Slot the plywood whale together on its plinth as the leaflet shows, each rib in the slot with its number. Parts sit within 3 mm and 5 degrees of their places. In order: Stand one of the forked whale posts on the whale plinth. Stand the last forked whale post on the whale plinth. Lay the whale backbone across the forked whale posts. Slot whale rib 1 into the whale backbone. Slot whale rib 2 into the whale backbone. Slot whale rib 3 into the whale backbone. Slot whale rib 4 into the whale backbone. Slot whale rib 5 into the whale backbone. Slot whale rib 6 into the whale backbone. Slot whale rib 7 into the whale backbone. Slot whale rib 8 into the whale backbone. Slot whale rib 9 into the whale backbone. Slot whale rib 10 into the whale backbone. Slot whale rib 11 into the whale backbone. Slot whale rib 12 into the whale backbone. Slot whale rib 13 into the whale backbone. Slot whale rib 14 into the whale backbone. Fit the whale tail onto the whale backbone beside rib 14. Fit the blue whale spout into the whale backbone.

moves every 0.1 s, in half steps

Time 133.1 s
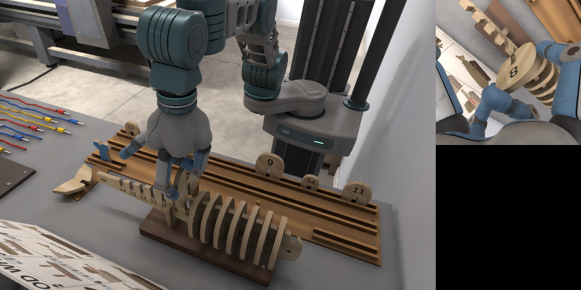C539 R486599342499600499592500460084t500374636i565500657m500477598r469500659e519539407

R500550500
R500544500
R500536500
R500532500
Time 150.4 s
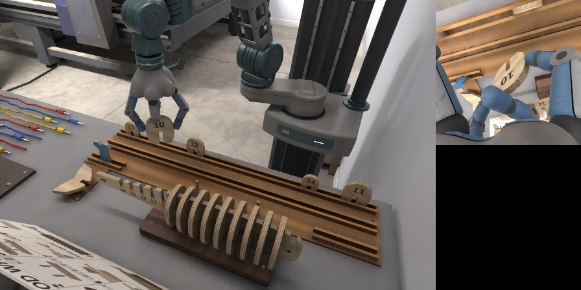C539 R466606397500600500518500402084t500374636i546500658m500477598r460500660e516527449

R525464388500432500500
R524466386500432500500
R523466389498434501500
R525464388498434501500
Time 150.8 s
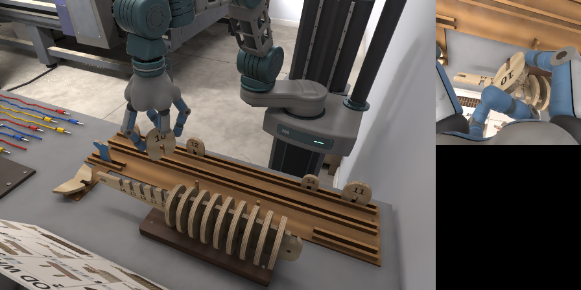C539 R470599374500600500563500422084t500374636i545500658m500477598r460500660e515531433

R523464389500434500500
R521468393500438500500e490538411
R520474406500444500500e499526415
R513496436498462501500e513506436
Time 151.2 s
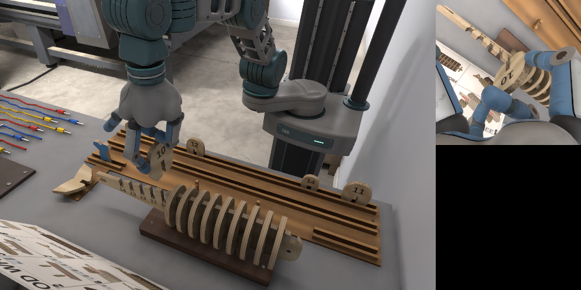C539 R474593353500600500590500456084t500374636i545500658m500477598r460500660e513537414

R509516463498480501500e516496466
R501516487498492501500e508496487
R497506499
hold
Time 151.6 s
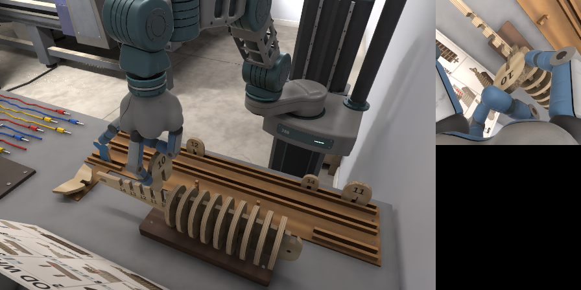C539 R475595350500600500592500461084t500374636i545500658m500477598r460500660e515537410

hold
hold
R501520502498500501500
R502540503497500502500
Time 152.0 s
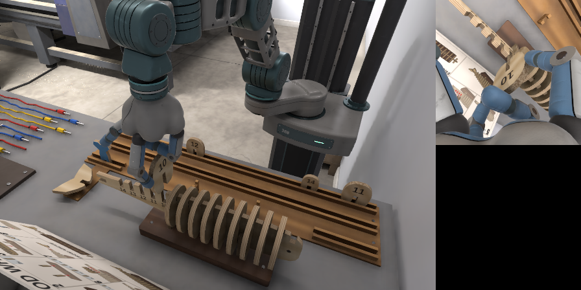C539 R475597350500600499592500461084t500374636i545500658m500477598r460500660e515536410

R502552503
R499556503
R500550500498500501500
R500542500
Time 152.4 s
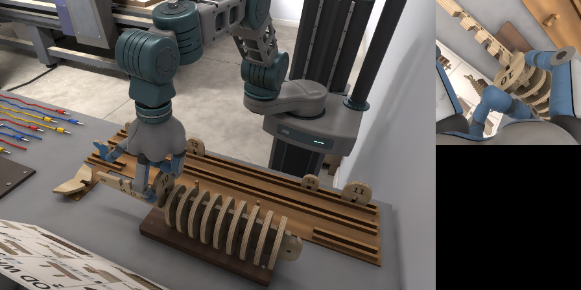C539 R475608350499600498592501461084t500374636i545500658m500477598r460500660e515536412

R501536502
R500540500
R500542500
R500540500
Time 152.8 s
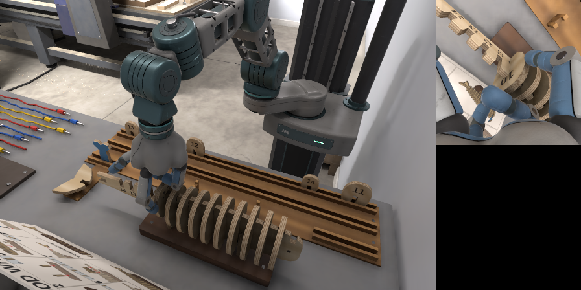C539 R475618350498600498592501461084t500374636i545500658m500477598r460500660e514538411

R500524500
R500508500
hold
hold
Ri503500500r490500500
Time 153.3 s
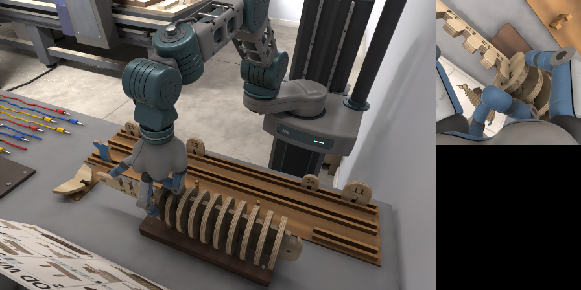C539 R475619350498600498592501461084t500374636i545500658m500477598r460500660e514538411

Ri505500500r487500500
Ri507500500r487500500
Ri504500500r493500500
Ri501500500r500500499
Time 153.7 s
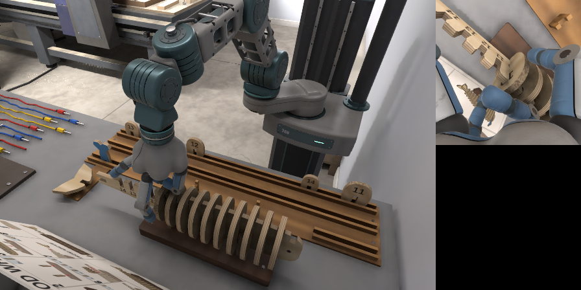C539 R475620350498600498592501461084t500374636i551500658m500477598r448500659e514538411

Ri499500500r503500498
hold
Ri499500500
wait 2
R500478500
R501452502
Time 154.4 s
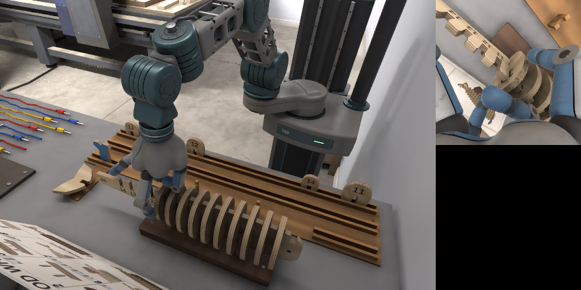C539 R475618350498600498592501461084t500374636i550500658m500477598r450500658e514538411

R506420501500502500500
R518408502500508500500
R555430507502522499500
R592464516501534497500
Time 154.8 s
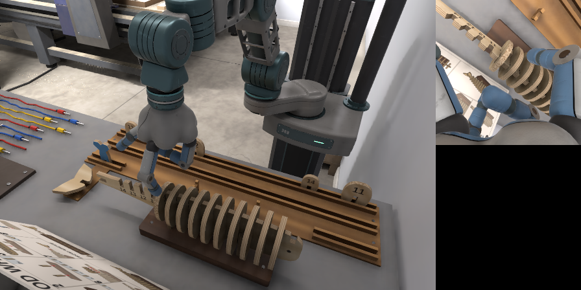C539 R483601351498600498587500451084t500374636i550500658m500477598r450500658e519533414

R614496521501542497500
R620514522501546497500
R621524521502546499500
R623526520501546497500
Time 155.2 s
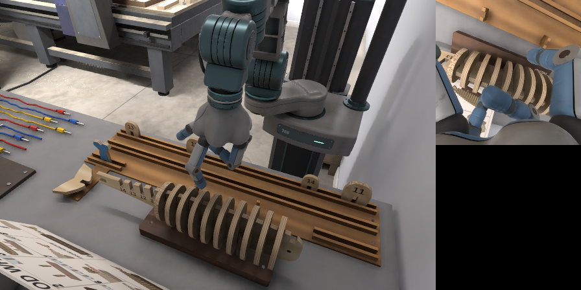C539 R508604356498600498567500426084t500374636i550500658m500477598r450500658e530526423

R622524523501546497500e534486530
R620524522501546497500
R620526522502546496500
R623526520502546496500
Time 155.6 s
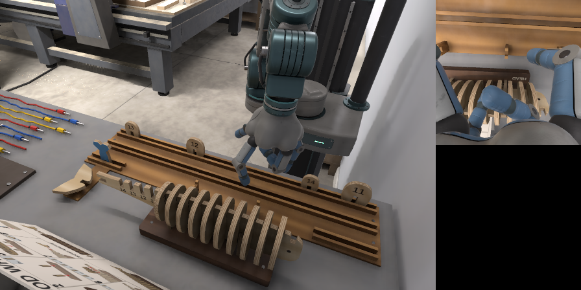C539 R533609360499600499538499408084t500374636i550500658m500477598r450500658e538523429

R623526520501546497500
R621524521501546497500
R621524521501546497500
R621524521501546497500
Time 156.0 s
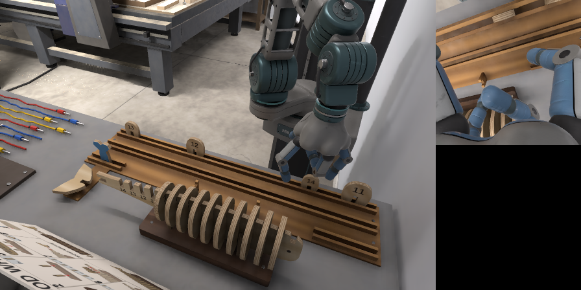C539 R555614363499600499509499400084t500374636i550500658m500477598r450500658e544522430

R621526521501544497500
R621524521501544497500
R616524520501542497500
R603522519502538499500
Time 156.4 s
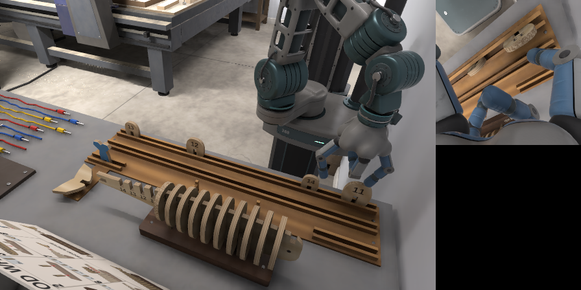C539 R583619368499600499473499404084t500374636i550500658m500477598r450500658e551521425

R581516514502530499500
R556510509501520497500
R528506506501510497500
R508502502
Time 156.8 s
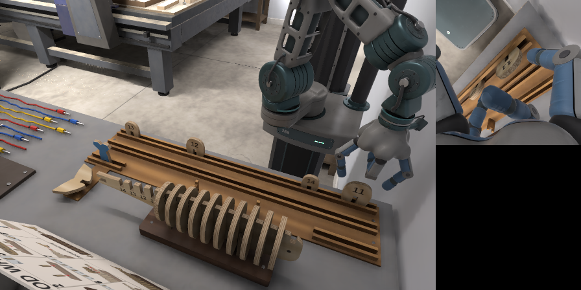C539 R593621369499600500461500408084t500374636i550500658m500477598r450500658e556522421

hold
hold
hold
R500514500
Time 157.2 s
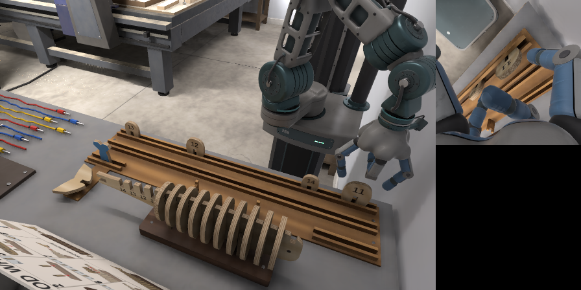C539 R593622369500600500461500408084t500374636i550500658m500477598r450500658e556522421

R501530502
R501540502
R500542500
R500538500
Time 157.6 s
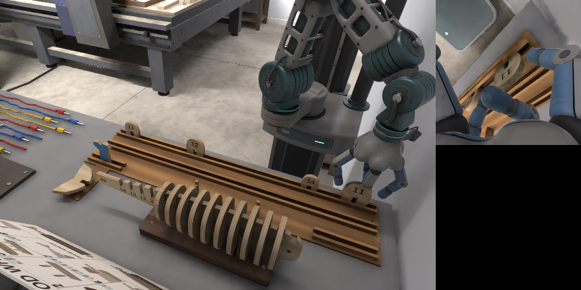C539 R593630369500600501461500408084t500374636i550500658m500477598r450500658e559523417

R500532500
R500518500
hold
hold
Ri489500500r511500500
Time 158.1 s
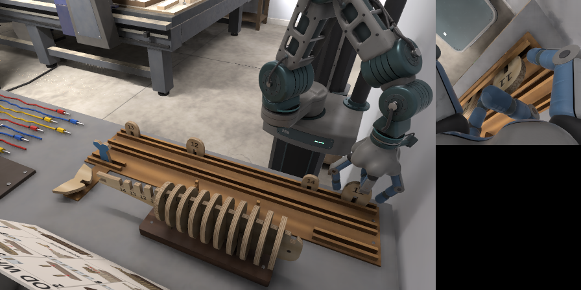C539 R593633369500600500461500408084t500374636i550500658m500477598r450500658e560523415

Rr512500500
Ri488500500r512500500
Ri490500500r507500500
Ri488500499r511500498
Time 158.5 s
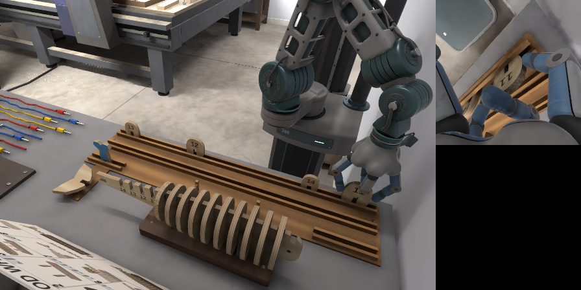C539 R593633369500600500461500408084t500374636i540500659m500477598r460500659e560523415

Ri487500498r515500497
Rr517500495
Rr517500495
Rr517500495
Rr517500495
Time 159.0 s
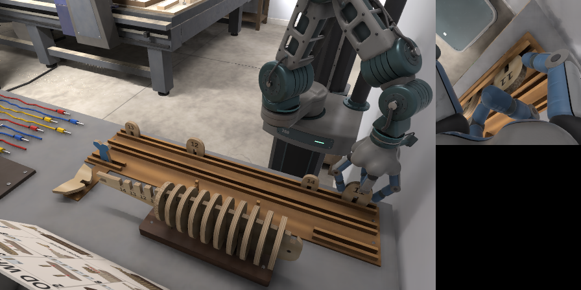C539 R593633369500600500461500408084t500374636i541500660m500477598r461500659e560523415

hold
hold
R500480500
R497454499
R483426497500494500500
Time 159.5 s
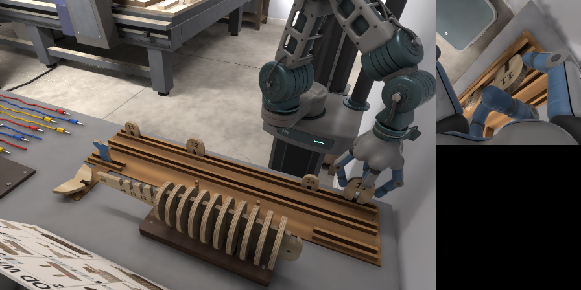C539 R592627369500600500462500408084t500374636i541500660m500477598r462500659e558523418

R463414495500488500500
R431428490500476500500
R402450485500464500500
R384464483501458502500
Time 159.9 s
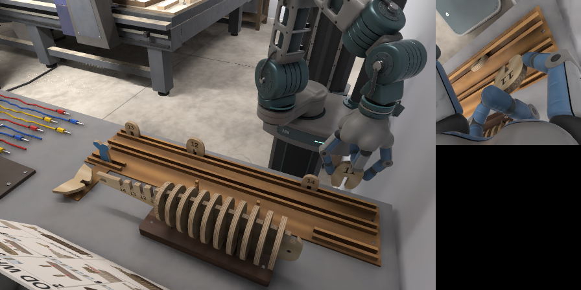C539 R576613367501600500481500402084t500374636i541500660m500477598r462500659e550521427

R379468483501456502500
R381470482500456500500
R381470482498458501500
R379470483499458503500
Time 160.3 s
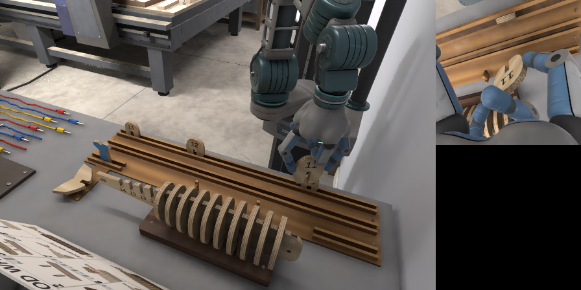C539 R555607364501600500509500400084t500374636i541500660m500477598r462500659e543521433

R379470483499456503500e471506500
R381470482501456502500
R379472483501458502500
R381472482498458501500
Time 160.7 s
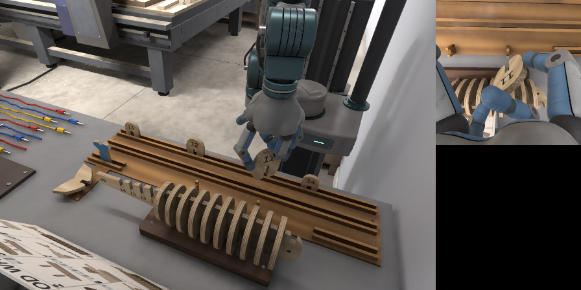C539 R526600361501600501543500410084t500374636i541500660m500477598r462500659e537522431

R381470482498456501500
R379470483498456501500
R381472482499458503500
R381472482499458503500
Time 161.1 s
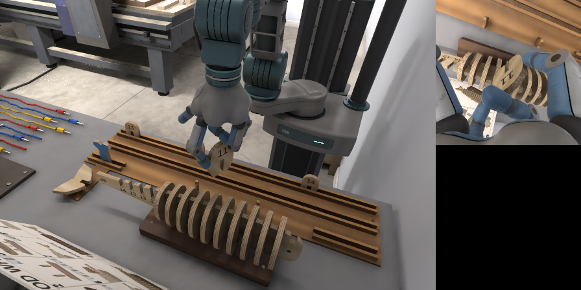C539 R501594358501600500569500428084t500374636i541500660m500477598r462500659e530525425

R381470482499458503500
R380470481498458501500
R384478480500458500500
R399504485500464500500
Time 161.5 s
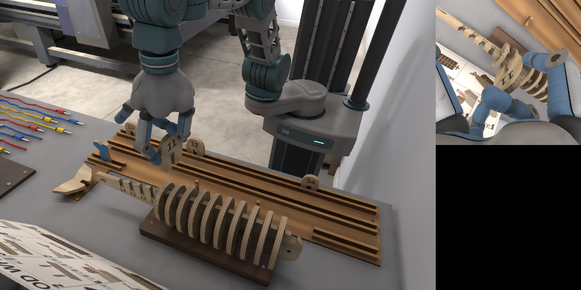C539 R477589355500600501588500452084t500374636i541500660m500477598r462500659e518532415

R422532487498472501500
R456542491498484501500e453540495
R481542496498494501500e460540512
R496528498e477528513
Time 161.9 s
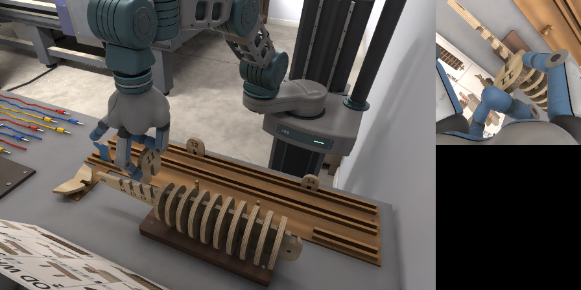C539 R468597354500600501592500461084t500374636i541500660m500477598r462500659e509540412

hold
R503502498
hold
hold
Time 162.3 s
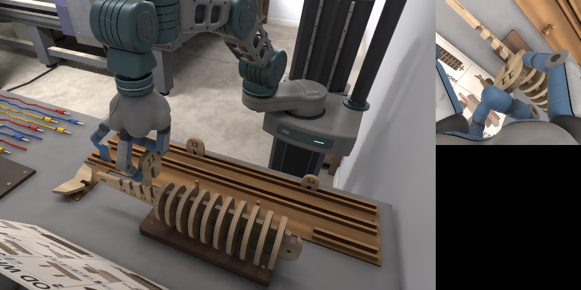C539 R469597354500600500592500461084t500374636i541500660m500477598r462500659e508542413

R499518498
R499538496502500499500
R497552499
R500556500
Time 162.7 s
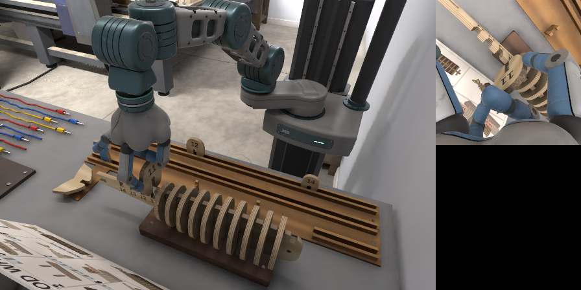C539 R468606353500600501592500461084t500374636i541500660m500477598r462500659e506548413

R501548502
R500540500
R500538500
R500538500
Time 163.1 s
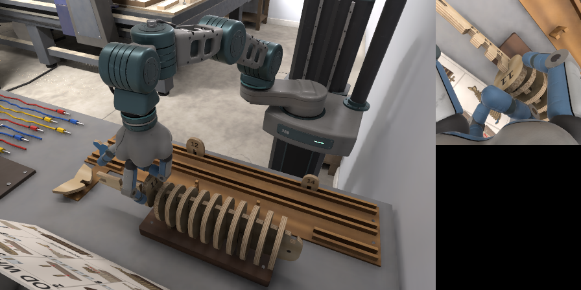C539 R469613353500600501592500461084t500374636i541500660m500477598r462500659e504557415

R500538500
R500538500
R500524500
hold
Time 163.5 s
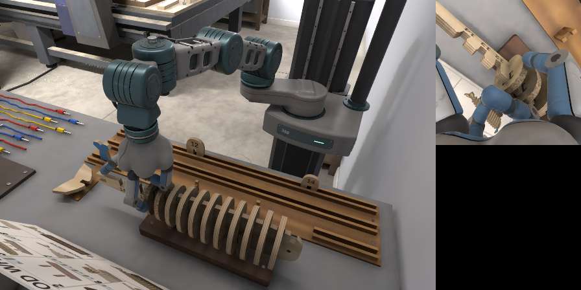C539 R469620353500600501592500461084t500374636i542500660m500477598r462500659e503564415

R500502500
R500502500
hold
Ri508500500r488500500
Ri512500500
Ri513500500r488500500
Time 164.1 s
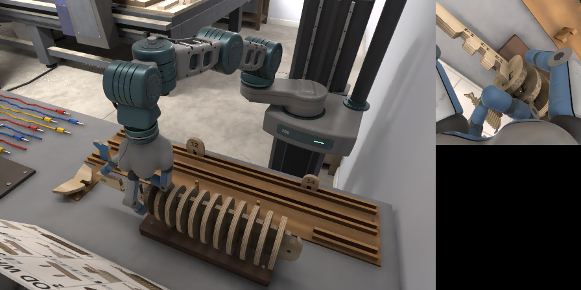C539 R469620353500600501592500461084t500374636i549500660m500477598r454500659e503564415

Ri505500499
Ri497500498r499500499
Ri495500498r502500499
hold
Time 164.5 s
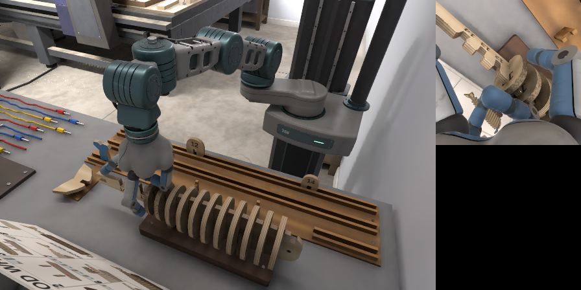C539 R469620353500600501592500461084t500374636i548500658m500477598r452500658e503564415

Ri498500499
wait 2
R500482500
R500462500
R500440500
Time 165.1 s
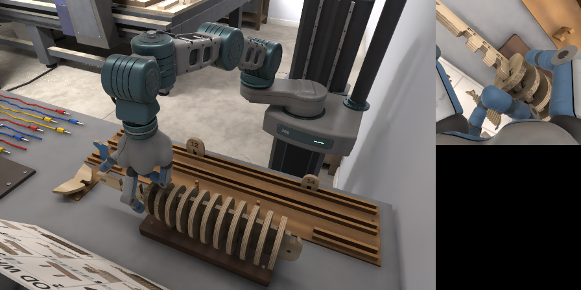C539 R468617353500600501592500461084t500374636i547500658m500477598r452500658e503560415

R500428500
R500422500
R502424499
R502440499498500501500
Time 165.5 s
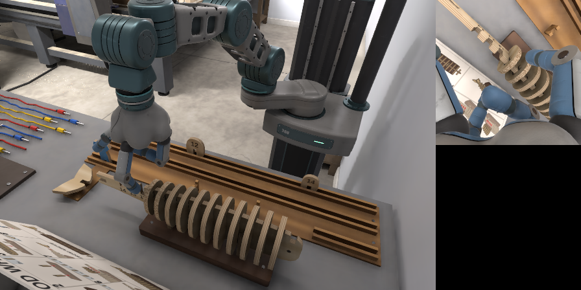C539 R468603354501600500592500461084t500374636i547500658m500477598r452500658e507544413

R502456499
R497474499
hold
R499498498
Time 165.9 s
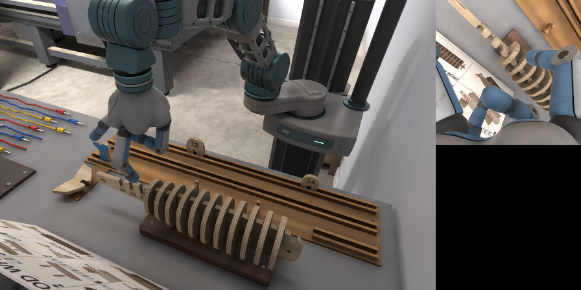C539 R469596353500600500592500461084t500374636i547500658m500477598r452500658e510539412

hold
hold
hold
R501500502
R501498509500508500500
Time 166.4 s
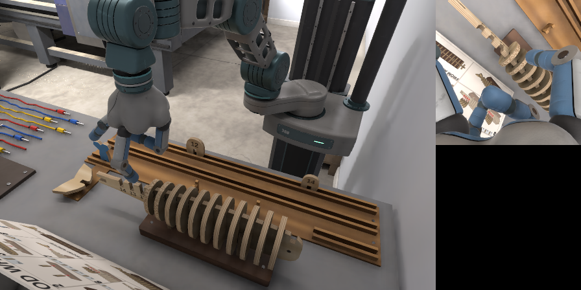C539 R469596354500600500592500461084t500374636i547500658m500477598r452500658e510539412

R503494522500520500500
R506490539500536500500
R509488558499550498500
R515488574501560497500
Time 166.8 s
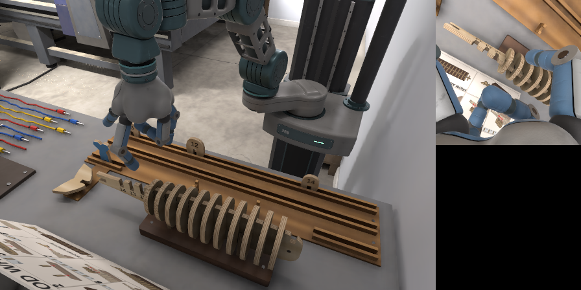C539 R470594361500600499580499440084t500374636i547500658m500477598r452500658e512534419

R520490589501570497500e526460583
R525494601501576497500e532462593
R532498611502580499500e541462600
R536504613502582499500e547466601
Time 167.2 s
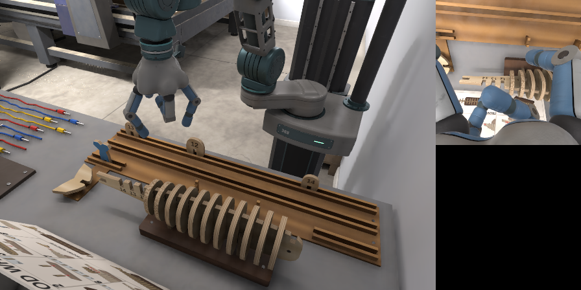C539 R475593381500600499538499407084t500374636i547500658m500477598r452500658e520526438

R538510614502580499500e547474598
R538514609502576499500e547482591
R537516597502568499500e544488581
R535518582503556498500
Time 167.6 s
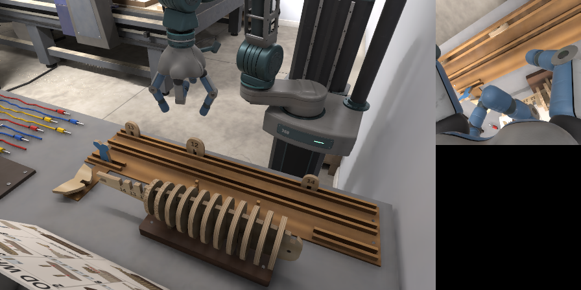C539 R483596403499600499483499401084t500374636i547500658m500477598r452500658e531522458

R527516566503542498500
R517512544502528499500
R509506521502514499500
hold
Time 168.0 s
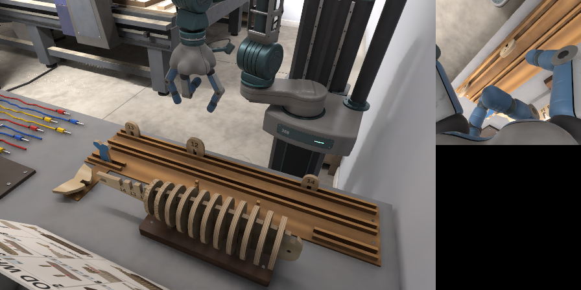C539 R488598414499600500462500408084t500374636i547500658m500477598r452500658e536521466

R500500500
R500500500500500500500
hold
R500502500
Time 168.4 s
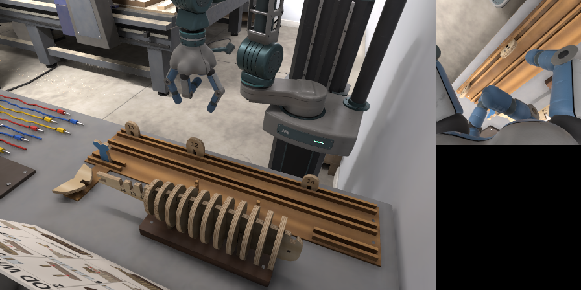C539 R488598414500600500461500408084t500374636i547500658m500477598r452500658e536521466

R502516499
R502534499
R500556500
R500572500
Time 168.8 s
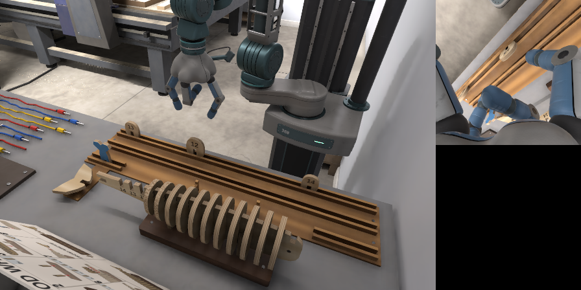C539 R488605413500600500461500408084t500374636i547500658m500477598r452500658e535521465

R500578500
R500574500
R500560500
R500542500
